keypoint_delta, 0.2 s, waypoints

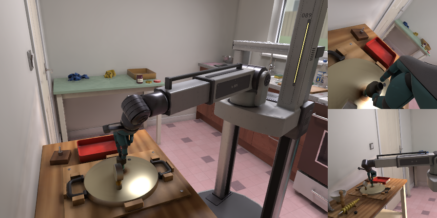R -140 433 705, 1 100 0, -48 1 88, 15, tips 15 24 122, 15 71 123, 7 36 87, -9 31 78, -18 32 71. Base. Camera 1413, 1 35 94, 100 -3 0

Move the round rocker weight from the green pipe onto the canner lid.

R500500500497500507505500493t500507500i501493499m500501500r500500499l501501500 B500500500
